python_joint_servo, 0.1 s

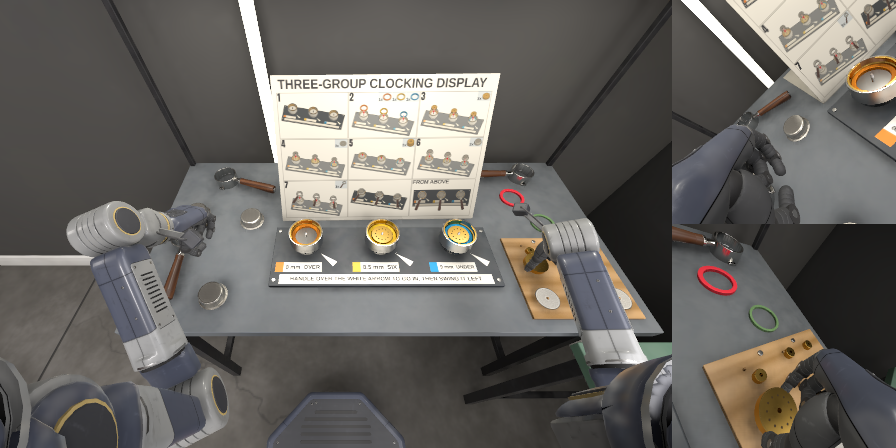R joints 82 40 -76 87 8 -75 58, 458 -506 36, 1 -1 -100, 50 -87 1, 30, tips 15 15 125, 15 75 125, 6 45 63, -10 42 56, -22 41 51. L joints 17 16 9 111 19 -95 -29, 457 292 121, 1 0 -100, -98 19 -1, 4, tips 18 -33 106, 18 -61 108, 7 -43 74, -10 -40 66, -21 -39 60. Torso joints 665. Base. Head 0 53. Camera 108 -2 659, 60 0 -80, 0 -100 0
right.servo_j([1.429, 0.702, -1.331, 1.510, 0.133, -1.302, 1.013])
right.gripper.move(0.030)
right.move_thumb(0.015, 0.015, 0.125)
right.move_index(0.015, 0.075, 0.125)
right.move_middle(0.006, 0.045, 0.063)
right.move_ring(-0.010, 0.042, 0.056)
right.move_little(-0.022, 0.041, 0.051)
left.servo_j([0.290, 0.276, 0.153, 1.939, 0.331, -1.660, -0.514])
left.gripper.move(0.004)
left.move_thumb(0.018, -0.033, 0.106)
left.move_index(0.018, -0.061, 0.108)
left.move_middle(0.007, -0.043, 0.074)
left.move_ring(-0.010, -0.040, 0.066)
left.move_little(-0.021, -0.039, 0.060)
torso.move(0.665)
base.move(0.000, 0.000, 0.000)
head.move(0.000, 0.925)

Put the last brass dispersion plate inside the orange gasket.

right.servo_j([1.414, 0.745, -1.315, 1.579, 0.176, -1.388, 1.006])
right.gripper.move(0.015)
right.move_thumb(0.016, 0.030, 0.123)
right.move_index(0.016, 0.061, 0.123)
right.move_middle(0.006, 0.044, 0.063)
left.servo_j([0.291, 0.275, 0.153, 1.939, 0.332, -1.659, -0.515])
left.gripper.move(0.005)
left.move_index(0.019, -0.061, 0.108)
left.move_middle(0.007, -0.044, 0.073)
